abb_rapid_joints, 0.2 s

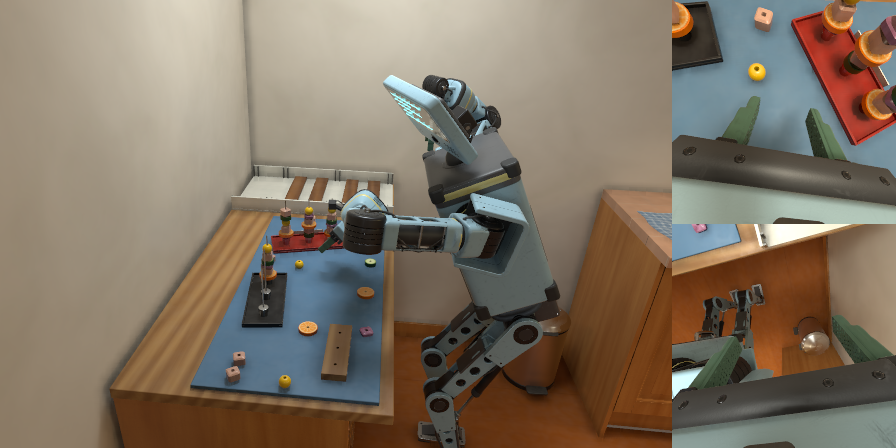R joints 88 119 -9 134 -37 116 -142, 157 -396 1195, 0 0 -100, 1 -100 0, 110. L joints 128 28 -106 126 -129 71 90, 487 39 975, 62 -21 -76, -32 -95 1, 56. Torso joints 417. Base. Camera 338 1461 1761, 8 -89 -45, -99 -10 2
T_ROB_R: MoveAbsJ [87.9,118.7,-8.6,133.9,-36.5,115.6,-142.2], vmax, fine, tool0;
T_ROB_R: g_MoveTo 110.0;
T_ROB_L: MoveAbsJ [127.6,28.1,-105.6,126.3,-129.3,71.0,90.3], vmax, fine, tool0;
T_ROB_L: g_MoveTo 56.3;
Set_torso [417.4];
Set_base [0.0,0.0,0.0];

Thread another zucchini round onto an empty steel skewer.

T_ROB_R: MoveAbsJ [88.3,118.4,-9.7,134.5,-37.0,115.3,-142.1], vmax, fine, tool0;
T_ROB_L: MoveAbsJ [125.8,19.9,-105.2,127.2,-129.8,75.7,97.0], vmax, fine, tool0;
Set_torso [420.8];
Set_base [-0.1,0.0,0.0];
